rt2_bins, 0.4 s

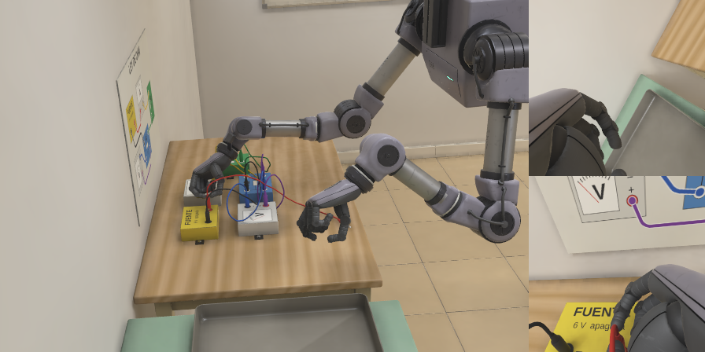R 681 -160 75, 6 67 -74, 96 -25 -15, 2, tips 16 33 108, 22 57 110, 5 43 73, -11 40 64, -27 37 58. L 463 361 208, 21 38 -90, -96 24 -12, 10, tips 15 -29 108, 22 -64 110, 5 -43 74, -11 -40 66, -27 -38 59. Base. Camera 693 1521 918, -9 -90 -42, -99 13 -6

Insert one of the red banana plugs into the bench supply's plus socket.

0 127 129 131 124 130 132 255 128 129 128 127 124 128 128 128 128 128 128 128 128 128 128 128 128 128 128 128 128 227 128 128 128 128 128 128 128 128 128 128 128 128 128 128 128 128 128 128
